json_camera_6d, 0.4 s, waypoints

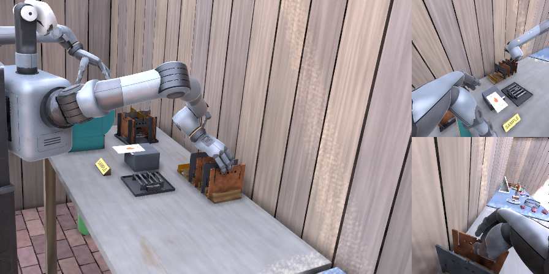R 74 101 1601, 41 78 47, 56 20 -81, 13, tips 17 32 123, 25 61 124, 6 61 125, -14 61 121. L -452 -227 1784, 9 99 -11, -95 5 -32, 96, tips 17 13 122, 29 -106 123, 6 -107 125, -18 -107 121. Camera 751, 10 -94 -33
{"right": {"position": [0.074, 0.101, 1.601], "rotation": [0.722, -0.597, 0.350, 0.556, 0.198, -0.807], "gripper": 0.013, "thumb": [0.017, 0.032, 0.123], "index": [0.025, 0.061, 0.124], "middle": [0.006, 0.061, 0.125], "ring": [-0.014, 0.061, 0.121]}, "left": {"position": [-0.452, -0.227, 1.784], "rotation": [0.306, -0.129, -0.943, -0.948, 0.052, -0.315], "gripper": 0.096, "thumb": [0.017, 0.013, 0.122], "index": [0.029, -0.106, 0.123], "middle": [0.006, -0.107, 0.125], "ring": [-0.018, -0.107, 0.121]}}

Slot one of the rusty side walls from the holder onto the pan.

{"right": {"position": [0.075, 0.113, 1.606], "rotation": [0.721, -0.598, 0.350, 0.556, 0.199, -0.807], "gripper": 0.001, "thumb": [0.017, 0.036, 0.123], "index": [0.025, 0.054, 0.125], "middle": [0.006, 0.053, 0.125], "ring": [-0.013, 0.052, 0.121]}, "left": {"position": [-0.452, -0.226, 1.784], "rotation": [0.306, -0.130, -0.943, -0.948, 0.052, -0.315], "gripper": 0.096, "thumb": [0.017, 0.013, 0.122], "index": [0.029, -0.106, 0.124], "middle": [0.006, -0.107, 0.125], "ring": [-0.018, -0.107, 0.121]}}
